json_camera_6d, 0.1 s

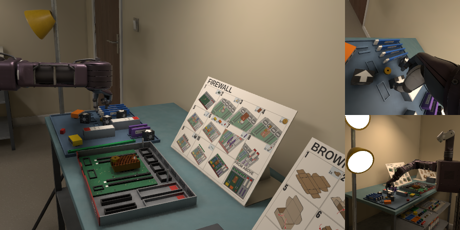R -302 -30 1427, -5 94 33, 61 -23 76, 24, tips 13 14 104, 13 64 105, 5 36 62, -8 33 55, -18 32 50. Base. Camera 554, 4 -94 -34
{"arm": {"position": [-0.302, -0.030, 1.427], "rotation": [-0.792, -0.236, 0.563, 0.608, -0.234, 0.759], "gripper": 0.024, "thumb": [0.013, 0.014, 0.104], "index": [0.013, 0.064, 0.105], "middle": [0.005, 0.036, 0.062], "ring": [-0.008, 0.033, 0.055], "little": [-0.018, 0.032, 0.050]}, "base": [0.000, 0.000, 0.000]}

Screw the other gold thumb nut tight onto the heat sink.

{"arm": {"position": [-0.308, -0.029, 1.456], "rotation": [-0.818, -0.229, 0.528, 0.574, -0.251, 0.780], "gripper": 0.024, "thumb": [0.013, 0.014, 0.104], "index": [0.013, 0.064, 0.105], "middle": [0.005, 0.036, 0.062], "ring": [-0.008, 0.033, 0.055], "little": [-0.018, 0.032, 0.050]}, "base": [0.000, 0.000, 0.000]}
